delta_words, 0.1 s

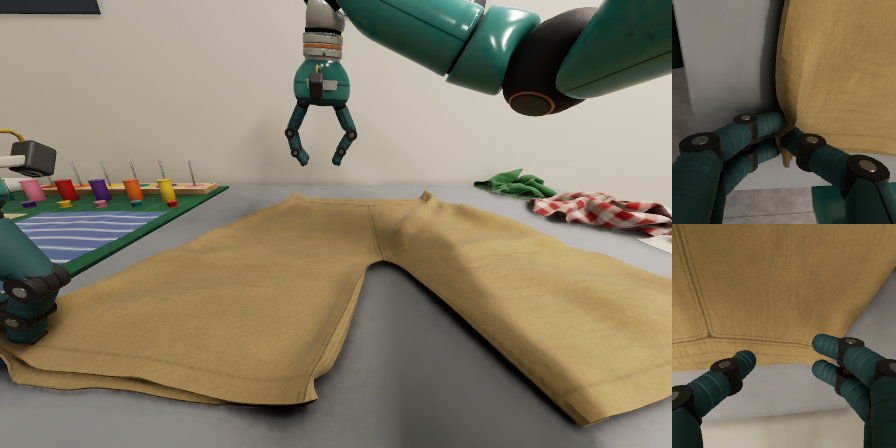R -29 47 440, -6 98 19, -100 -6 -1, 44, tips 0 -31 145, 12 30 147, -12 30 147. L -239 138 124, 10 100 0, 100 -10 0, 0, tips 0 5 142, 12 -8 145, -12 -9 145. Base. Head -17 23. Camera 922, 0 39 92, 100 0 0

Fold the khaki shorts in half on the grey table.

R left 19 down 16 away 17 tipnear 1 cw 1 tipright 1 open 2t500499500i500500500m500500500 L right 0t500481489i500517492m500517492 B500500500
